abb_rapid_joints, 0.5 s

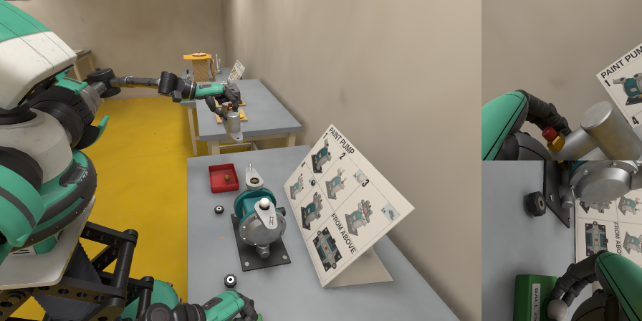R joints 51 87 -79 131 -4 -31 36, 451 -276 799, 53 -31 -79, 62 78 11, 20, tips 15 29 124, 24 64 125, 7 64 125, -10 40 65, -21 39 59. L joints 114 92 -97 137 36 -51 65, 519 285 1066, 55 -1 -83, -83 1 -55, 22, tips 16 -27 124, 23 -63 125, 6 -63 125, -10 -38 59, -21 -40 53. Torso joints 218. Base. Camera 403 -516 1386, 15 83 -54, 98 -19 -2
T_ROB_R: MoveAbsJ [50.6,87.3,-79.3,131.4,-4.2,-31.4,36.3], vmax, fine, tool0;
T_ROB_R: g_MoveTo 19.5;
T_ROB_R: Set_thumb [14.9,29.5,124.1];
T_ROB_R: Set_index [23.7,64.1,125.3];
T_ROB_R: Set_middle [6.6,63.9,125.0];
T_ROB_R: Set_ring [-9.7,40.4,65.1];
T_ROB_R: Set_little [-21.3,38.8,58.9];
T_ROB_L: MoveAbsJ [113.9,92.2,-97.1,137.2,36.3,-50.6,65.1], vmax, fine, tool0;
T_ROB_L: g_MoveTo 21.7;
T_ROB_L: Set_thumb [15.6,-26.6,123.9];
T_ROB_L: Set_index [23.1,-63.5,125.0];
T_ROB_L: Set_middle [6.1,-62.9,124.8];
T_ROB_L: Set_ring [-9.7,-38.0,58.9];
T_ROB_L: Set_little [-21.1,-39.6,53.2];
Set_torso [217.7];
Set_base [0.0,0.0,0.0];

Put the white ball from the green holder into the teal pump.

T_ROB_R: MoveAbsJ [53.5,91.2,-75.9,136.3,7.1,-32.6,28.9], vmax, fine, tool0;
T_ROB_R: g_MoveTo 3.9;
T_ROB_R: Set_thumb [15.7,37.3,121.7];
T_ROB_R: Set_index [22.7,59.3,124.2];
T_ROB_R: Set_middle [6.5,58.2,123.3];
T_ROB_R: Set_ring [-9.6,40.4,59.5];
T_ROB_R: Set_little [-20.8,39.6,54.5];
T_ROB_L: MoveAbsJ [114.0,92.3,-96.9,137.3,36.5,-50.7,64.9], vmax, fine, tool0;
T_ROB_L: g_MoveTo 6.8;
T_ROB_L: Set_thumb [18.0,-52.9,114.6];
T_ROB_L: Set_index [21.4,-50.5,120.5];
T_ROB_L: Set_middle [5.5,-50.1,119.1];
T_ROB_L: Set_ring [-9.9,-37.9,58.9];
T_ROB_L: Set_little [-20.5,-39.6,53.3];
Set_base [-0.1,-0.1,0.0];
